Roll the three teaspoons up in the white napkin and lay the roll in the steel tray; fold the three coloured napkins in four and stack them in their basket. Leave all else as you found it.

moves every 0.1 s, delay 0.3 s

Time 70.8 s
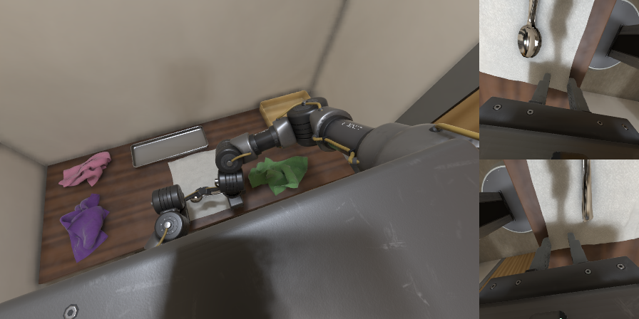C562 R497705310500600500467500594032e548613334 L452705295500600500533500405032e437647222

R500503500
L500500500
hold
hold
L500500500
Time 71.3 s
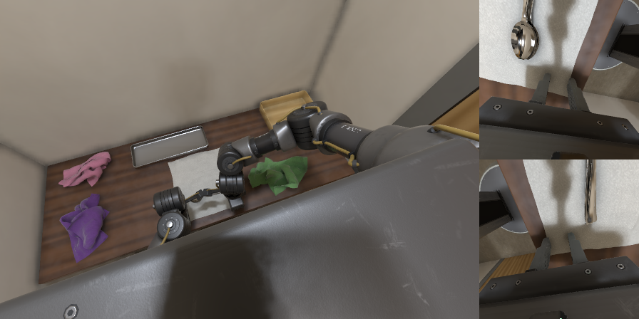C562 R497709310500600500467500594032e549614333 L452709295500600500533500405032e440647221

R500501500 L500501500
R500502500 L500502500
R500503500 L500503500
R500502500 L500503500
R500503500
hold
L500503500
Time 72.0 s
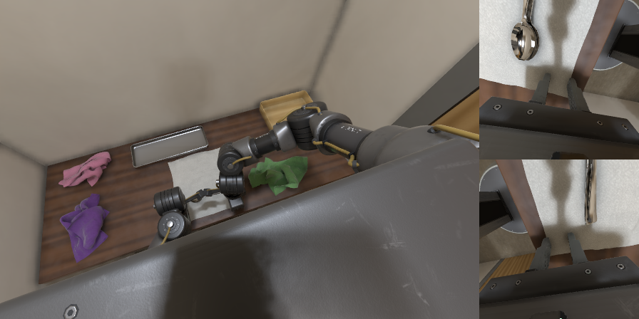C562 R497709310500600500467500594032e548614333 L452709295500600500533500405032e440647222

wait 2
R500502500500500500493 L500503500500500500493
hold
L500502500
R500502500500500500493 L500502500500500500493
hold
R500502500500500500493 L500502500500500500493
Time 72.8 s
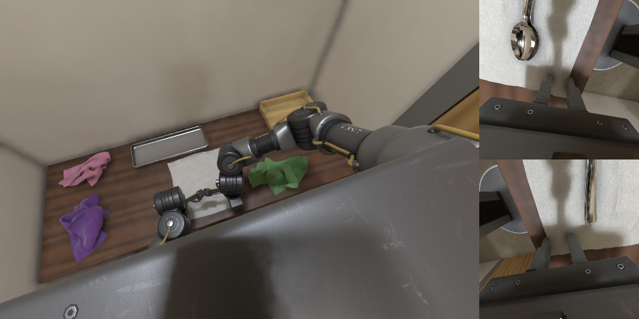C562 R497709310500600500467500594025e548614333 L452709295500600500533500405025e440647222

hold
R500503500500500500496 L500502500500500500496
hold
R500502500500500500497 L500503500500500500497
hold
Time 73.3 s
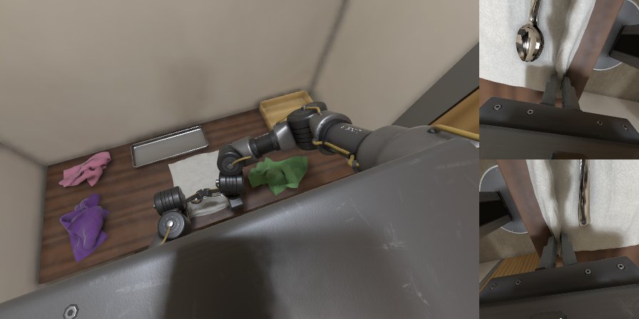C562 R497709310500600500467500594007e548614333 L452709295500600500533500405007e440647222

L499503499500500500497
hold
R501503501500500500497 L499502500
L499502500499500500504
R501502501
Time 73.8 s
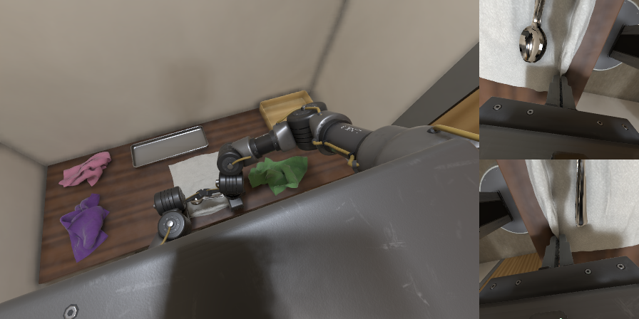C562 R496709310500600500467500594004e548614333 L452709295500600500533500405002e440647222

L499503500
hold
R501503500500500499504
hold
R501502501
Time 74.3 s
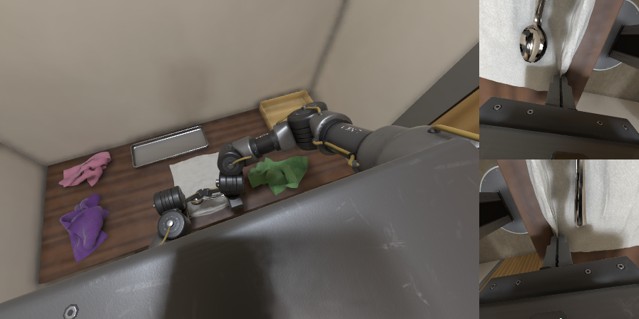C562 R496709310499600500467500594002e549614333 L452709295501600500533500405002e440647222

hold
L499502499
R501503501
hold
L499503500
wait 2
R501499501 L499500500
R501496501 L499497500
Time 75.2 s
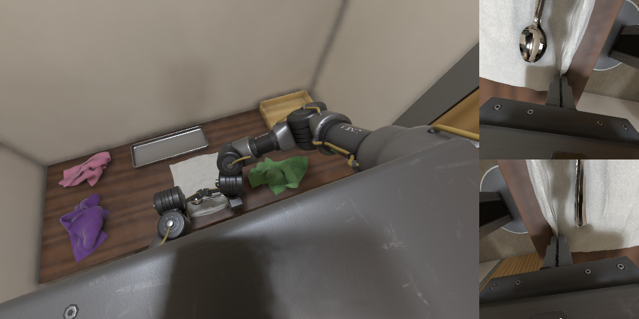C562 R496709310500600500467500594002e548614333 L452709295500600500533500405002e441647222

R500492503501500500500 L499492502
R500489504 L498488503
R499487505499500499500 L497487504499500500500
R499488506496500498500 L497488505496500499500
R498490509494500497500 L497490508494500499500
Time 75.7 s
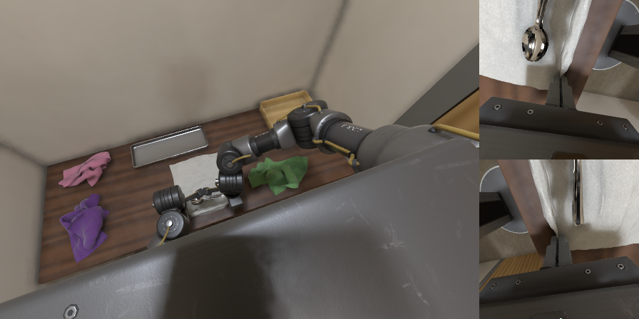C562 R496706311500600500467499594002e549613334 L452706296500600500533500405002e438647223

R498493511494500497500 L496492510493500498500
R497495511493500497500 L496495511493500498500
R497497510492500497500 L496497510492500497500
R497498510491500497500 L496498510490500497500
R497500509490500496500e486490503 L496499509489500497500
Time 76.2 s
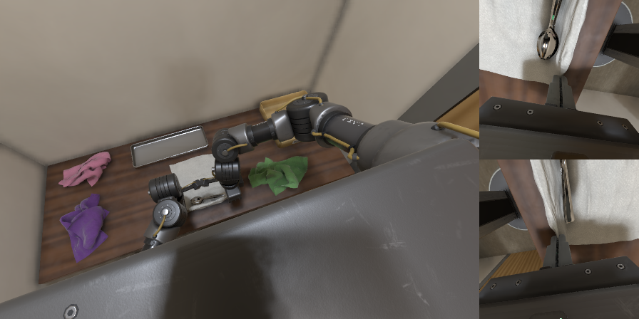C562 R495701315504599489468511594002e546609336 L451701300504599489532489406002e437646231

R497501510489500496500e480487504 L496501509489500497500
R497501510490500496500e479489502 L496502509490500496500
R498502508492500497500 L497502508492500497500
R499502505494500498500 L498501505494500498500
hold
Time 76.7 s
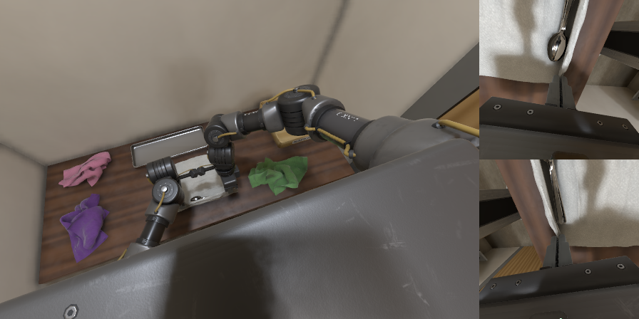C562 R493701320509596474469528591002e539604338 L449702305509596473531472409002e441643244

R500500500499500499500
hold
hold
hold
L500500501
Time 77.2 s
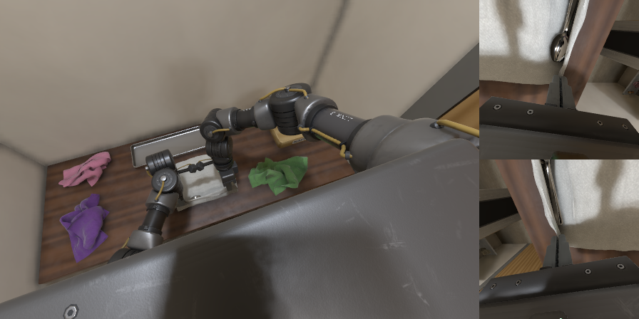C562 R493701321511594468469534589002e535604337 L448702306511594468531466411002e441642249

R500500502 L499500502499500500500
R499500504 L499500504
R497501507 L498501507
R496502509 L497501510
R496502509 L497501510
R497503509 L497503509
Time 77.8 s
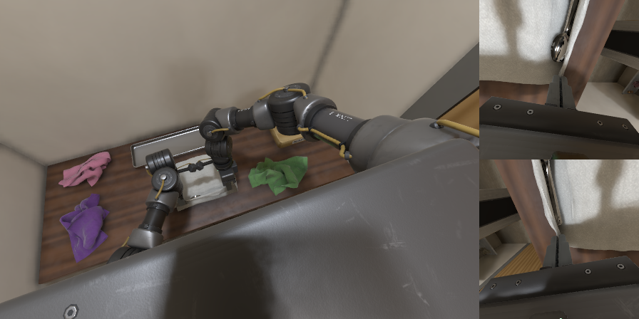C562 R492702322511594468469534589002e534603337 L448702307511594467531465411002e442641251

R498506508500500500500 L497505508
R498507507 L498507507
R498507505 L499506504
R499505503 L499504502
hold
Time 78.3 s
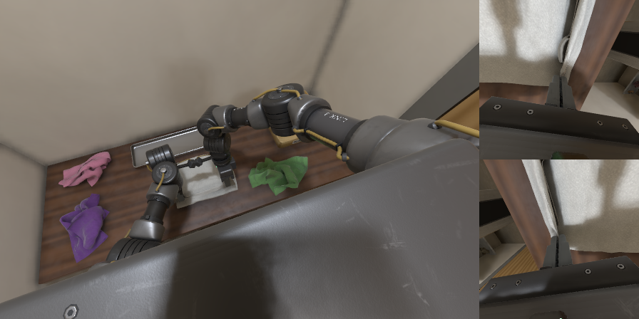C562 R491704327511594468469534589002e529603335 L447704312511594467531465411002e443639256

R500501500
hold
hold
hold
R500500502502500501530 L499500502503500501530
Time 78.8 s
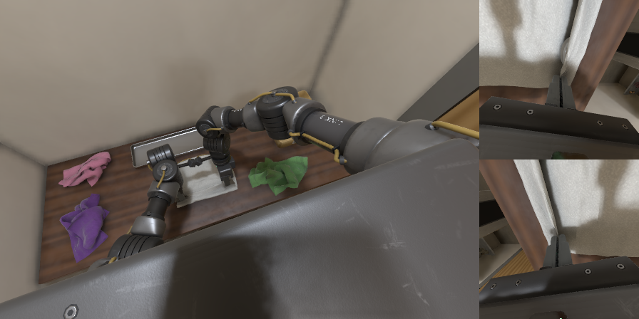C562 R490705328511594468469534589002e528604334 L447705313511594467531466411002e443639257

R499499503505500502500 L498499504505501502500
R498498504507500502500 L498499505507501502500
R498498504507500502500 L499499505507500502500
R498499503504500502500
L500500501502500501500
hold
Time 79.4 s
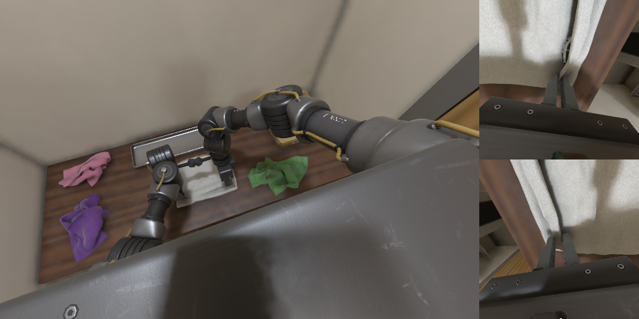C562 R490705329509596475469527591030e532603336 L446705315509596474531473409023e443640254

hold
hold
L500500500
hold
R500499500501500500500
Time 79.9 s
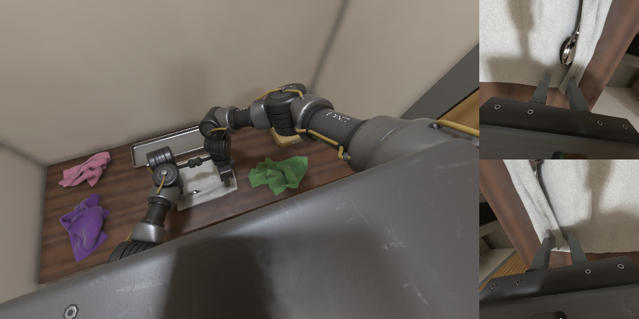C562 R489705330508597477468525592032e533603336 L446705315508597477531476408032e443640253

R501500499503500501500 L500500499502500501500
R501500498505500501500 L501500498504500501500
R501501497507500502500 L502501496507500502500
R501501497509500503500 L501502496509500503500
R501503498510500504500 L500504498510499504500
R500505500510500504500 L499505501511499504500
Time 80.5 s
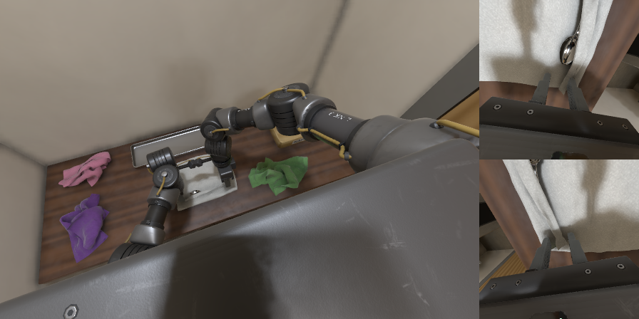C563 R490705329507598482468520593032e536604337 L446705314507598481531480407032e443642249

R499507504509500503500 L499507504509500503500
R497506508507500502500 L497507507507500502500
R496504512504500501500 L496504512504500501500
R495502515 L495502515
R494501516 L495500517
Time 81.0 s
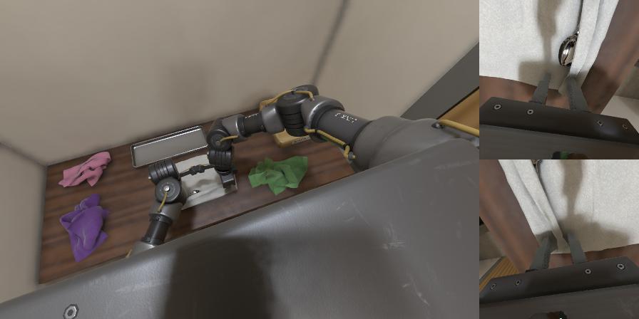C562 R489707330501600498468502595032e541606337 L446707315501600497533497406032e444644242

R494500516 L495500516
R494499516 L494500516
R495499516 L494499516
R495497515 L494497515e496495513
R495495515 L495495515e494496510
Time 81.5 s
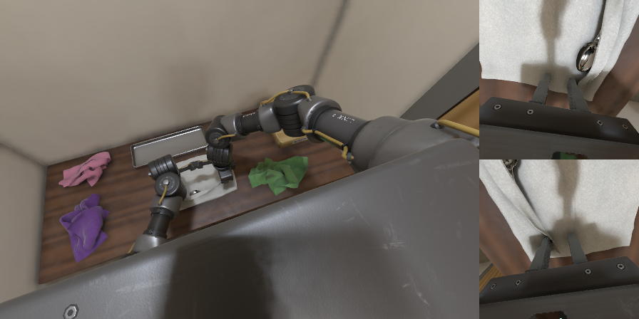C562 R487708337501600500468500595032e537605337 L443708322500600500533500406032e446642249

R495492513 L495492513e493497509
R495490513 L495490512
R495491513 L495491513
R495493514 L495493515
R495495515 L495495515
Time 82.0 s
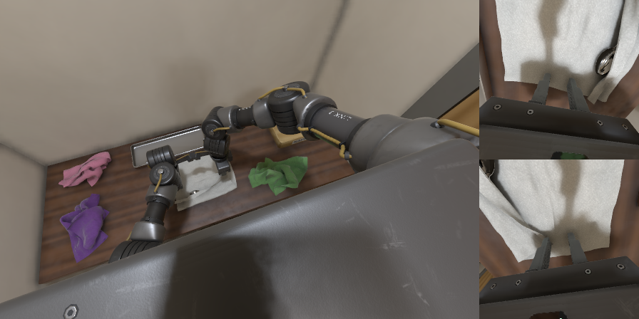C562 R484706345501600500468500595032e534602338 L441706330500600500533500405032e443640255

R494496516 L495496516
R495497516 L495497516
R494498515 L495498515e496492514
R494498516 L494498516
R495499515 L494499515
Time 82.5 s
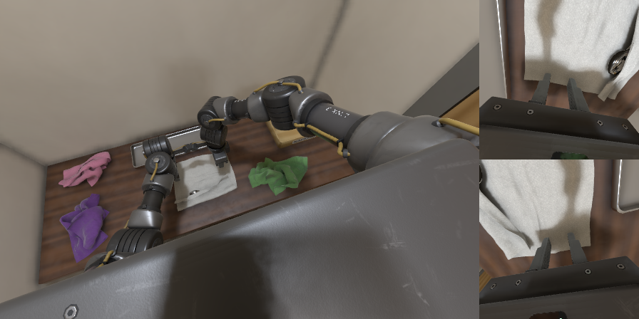C562 R482703352501600500468500595032e529599338 L438703338500600500533500406032e443636263

R496499513 L496498513
R497499510 L497499509
L499500505
hold
hold
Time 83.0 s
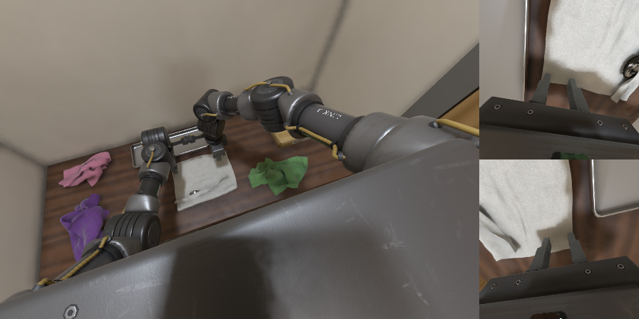C562 R479702360501600500468500595032e522598335 L436702345500600500533500406032e441632270

R500500500
hold
hold
L503498494500500500508
L507497486
L513496477
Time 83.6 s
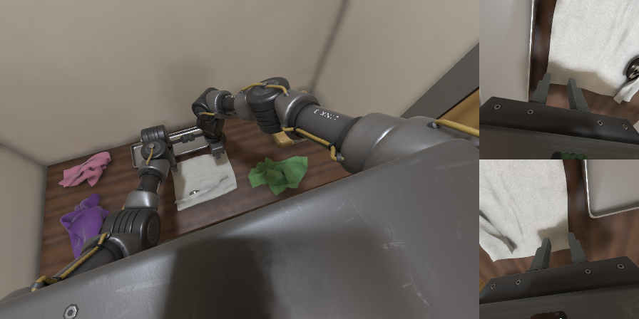C562 R479702361501600500468500595032e522598335 L435703346500600500533500406032e441631271

L515496472
L516496468
L516497468
L514498467
L513499467
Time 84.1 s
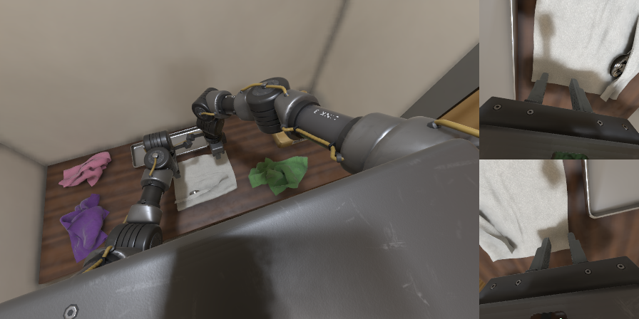C562 R479702361501600500468500595032e522598335 L440701336500600500533500406040e442638258

L512501466
L512503467
L510509470
L509515476
L505519486
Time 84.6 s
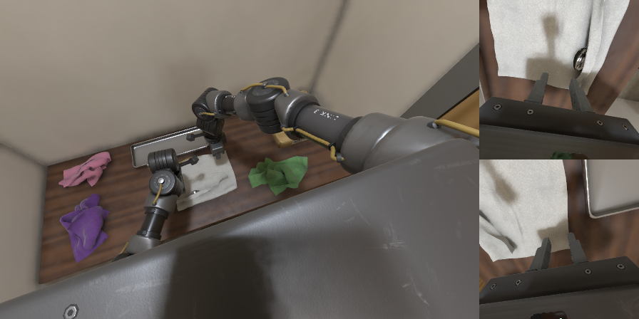C562 R479702361501600500468500595032e522598335 L447700319500600500533500405040e441644241

L502517496
L499511503
L497505507
L496502512
L495500515
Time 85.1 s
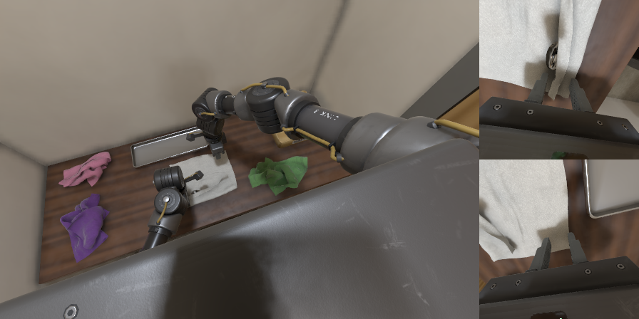C562 R479702361501600500468500595032e522598335 L450708311500600500533500406040e443645236

L494500516
L494500517
L495500517
L495499517
L494500516
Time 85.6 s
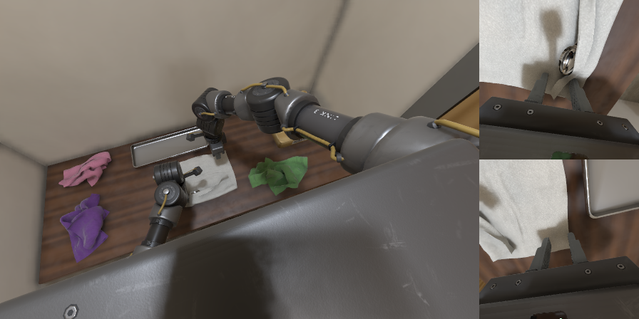C562 R479702361501600500468500595032e522598335 L448709318500600500533500406040e444644243

L494499516
L495498516
L494496516
L495494514
L495491513
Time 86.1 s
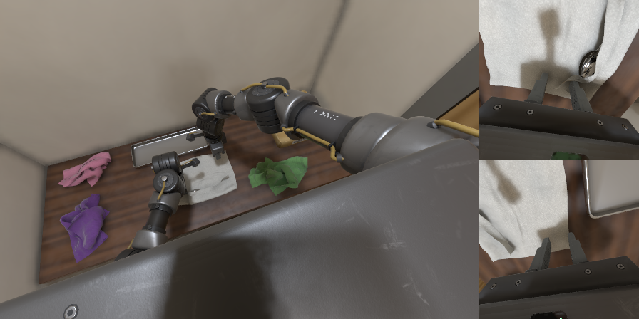C562 R479702361501600500468500595032e522598335 L445708326500600500533500406040e445641252

L495490513
L495491514e493496511
L495494515
L492496515
L492497515
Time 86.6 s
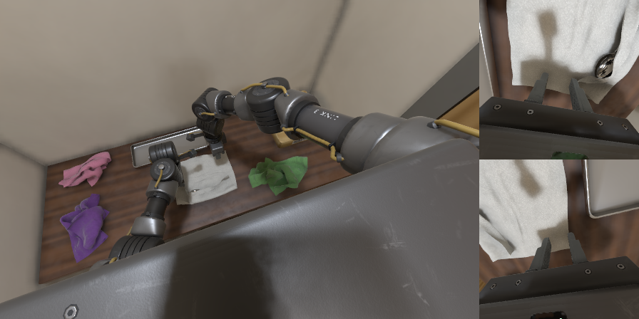C562 R479702361501600500468500595032e522598335 L442705334500600500533500406040e443638258

L491497514
L491497514
L490498514
L491499512
L493500508
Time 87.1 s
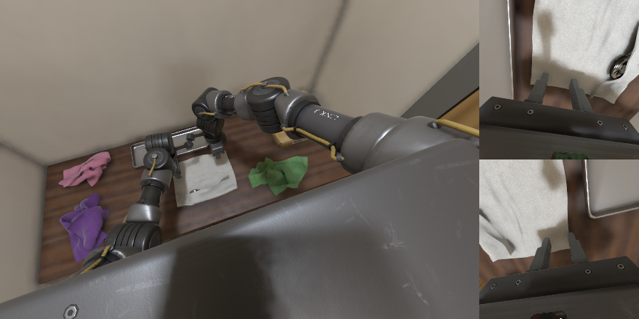C562 R479702361501600500468500595032e522598335 L438703341500600500533500405040e441634266

L497500504
hold
hold
hold
hold
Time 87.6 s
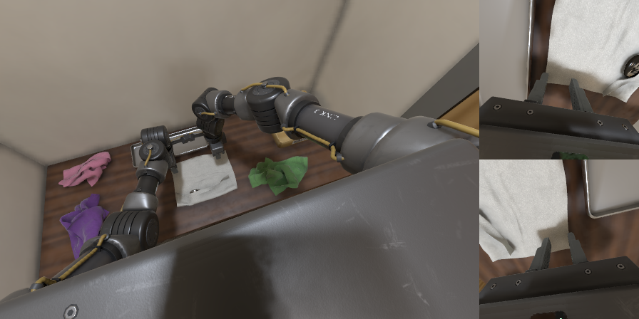C562 R479702361501600500468500595032e522598335 L435702345500600500533500406040e441632270

R500503501500500501493 L499503501500500501493
R500507502 L499506502
R500512502 L499510504
R500515502 L499513504501501500500
R501514502 L498512503501501500493
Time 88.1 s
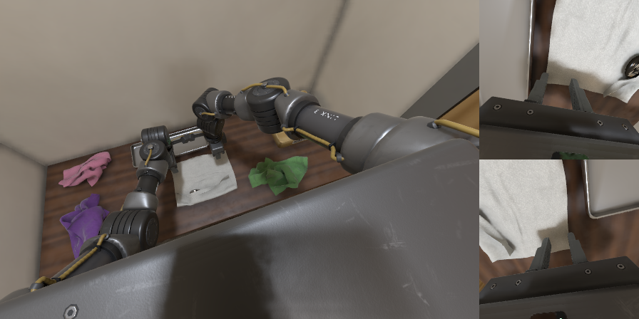C562 R479704361500600500468500595025e521599334 L435704346499600500533500406033e440631271

R499509503e478506480 L498508503
R499504502 L500504502
hold
hold
hold
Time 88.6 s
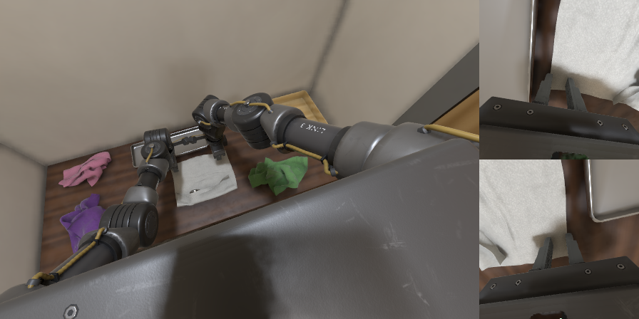C562 R479709362500600500467500595025e512602325 L435709348499600501532501405026e441629274

L500500500500500500497
R500500500
R500501500 L499501500
R500502499 L500502500
R500502500 L500503500
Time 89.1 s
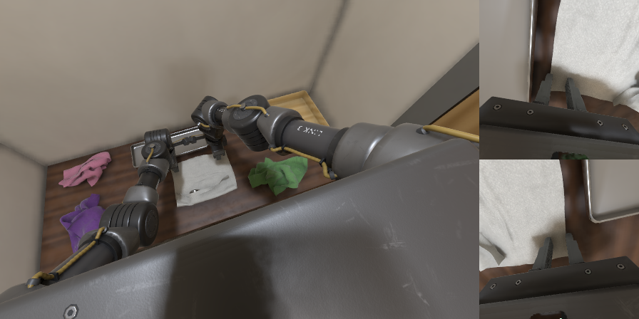C562 R479709362500600500468500595025e512602325 L435709348499600501532501405023e440629274

R500503500500500500497 L500503500
R500503500500500500496
hold
R500503500499500500503
hold
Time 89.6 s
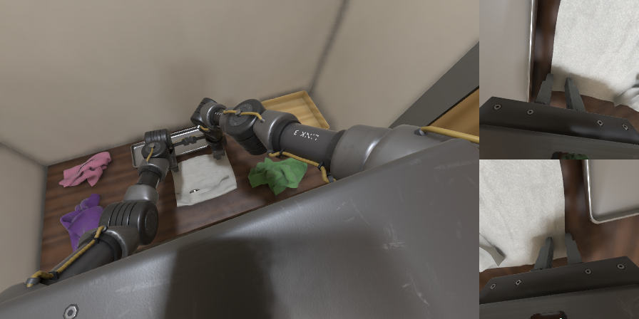C562 R479709363500600501468499595021e510603323 L434709348499600501532501405023e440629275

R500503500500500500500
hold
hold
hold
R501502499500500500493 L500503500500500500493
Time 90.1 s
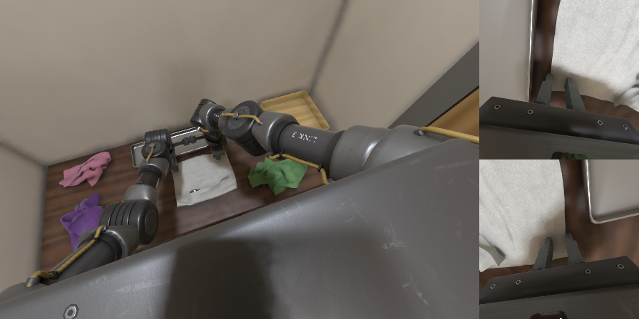C562 R478709363500600500468500595024e509604323 L434709348499600501532501405023e440629275

hold
hold
R501502500500500500493 L500502500500500500493
L500502500500500500494
R501503500500500500497 L500502500500500500496
L500503500500500500497
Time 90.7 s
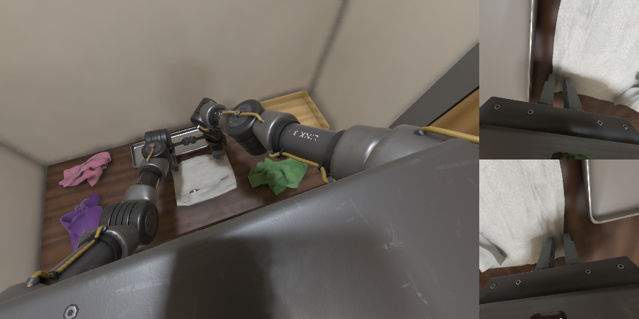C562 R479709363500600500468500595011e510603323 L434709348499600501532501405012e440629275

R501502499500500500497 L500503500500500500497
hold
L500502500
R501503500
L499503500500500500497
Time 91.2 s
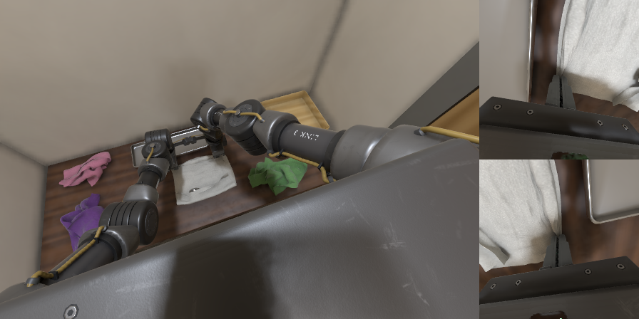C562 R479709363499600501467499595002e511603324 L435709348499600501532501405002e440629275

R501502500500500500504
hold
L500502500499500500504
hold
L500503500
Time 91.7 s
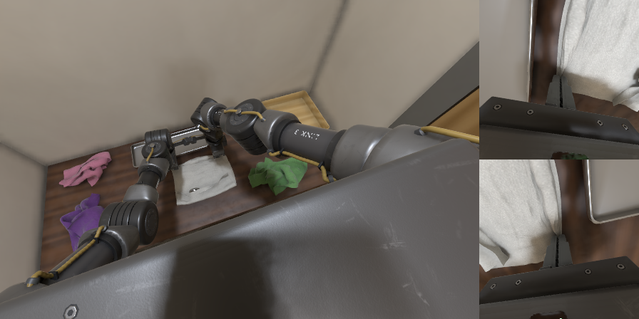C562 R479709363499600501468499595002e511603324 L434709348499600501532501405002e440629275

hold
hold
hold
hold
hold
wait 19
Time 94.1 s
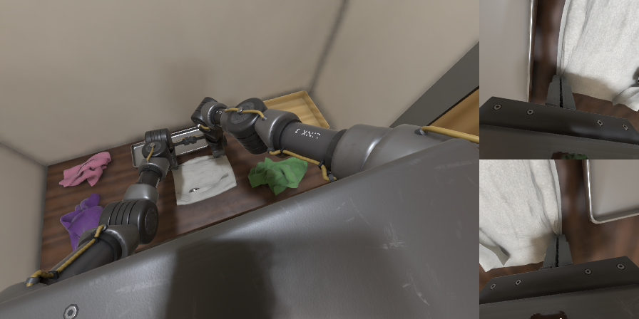C562 R479709363499600500468499595002e511603324 L435709348499600500532500405002e440628276

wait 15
R503501498500500499500 L500498500501499500500
R502494498 L500492499
R501484498501500500500 L501484498502499501500
R501475497503500501500 L502478495503500501500
R503474493504500502500e541490530 L503476492504500501500
R503476490504500502500e534493520 L503477489505500501500
R503478489505500502500 L504479488505500502500
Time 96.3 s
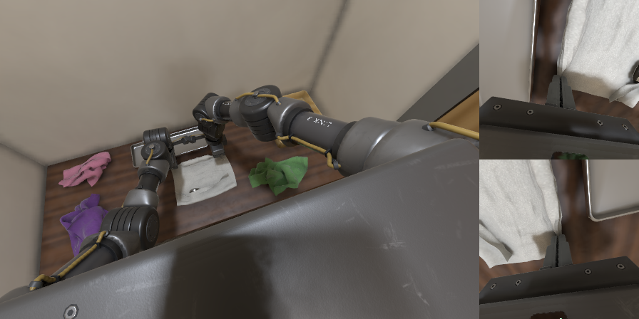C563 R479704361500600503468497595002e523599334 L435704347499600503533503406002e441632269

R503478488505500501500 L504480487505500502500
R504480486505500502500 L504480487505500502500
R505480486505500502500 L504480487505500502500
R505481486505500502500 L505481486505500502500
R505481485505500501500e510491507 L505482485505500502500
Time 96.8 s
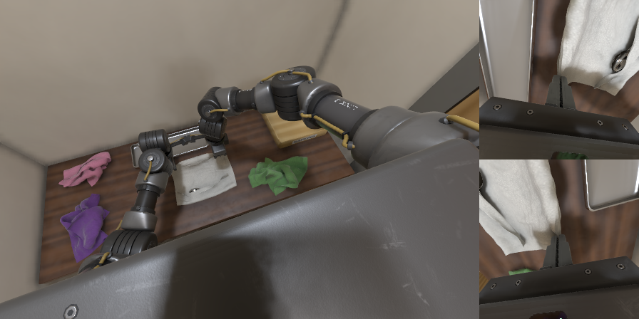C562 R481692356496599512468488594002e538595343 L437692341496599512532513406002e439639257

R505484483505500501500e507492506 L506484483505500502500
R506486482505500502500e507495504 L506486482505500502500
R507489480505500502500 L507489480505500501500
R508490479505500501500 L507490479505500501500
R508492478505500501500e497497501 L508492478505500502500
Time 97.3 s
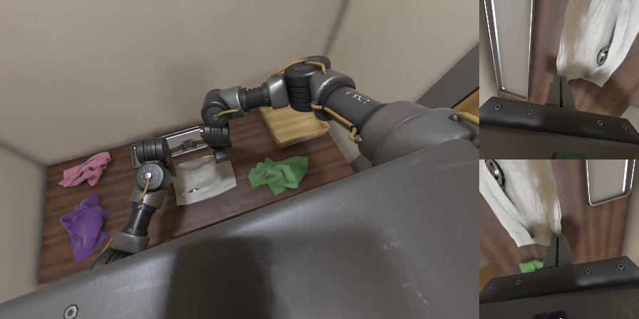C562 R484683348493598521469478592002e544592346 L440683333492597521532523408002e432642246

R507493478505500502500e492492502 L508493478505500502500
R506495478505500502500e487490502 L507496478505500501500
R507497477505500501500e483492500 L507498478505500501500
R508499477505500501500e479493497 L508499477505500502500
R509502477505500501500e476495495 L508501478505500502500
